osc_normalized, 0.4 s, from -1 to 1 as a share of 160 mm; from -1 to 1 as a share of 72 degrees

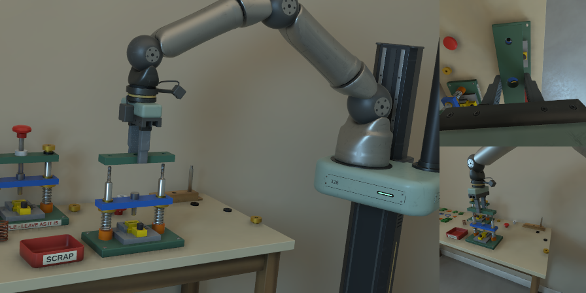R 630 -273 1002, 1 0 -100, 35 94 0, 37. Base. Camera 1640 654 1304, -80 -56 -19, -59 80 9

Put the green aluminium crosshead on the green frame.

[-0.003, 0.000, -0.027, 0.000, 0.000, -0.007, 0.50, 0.000, 0.000, 0.000]
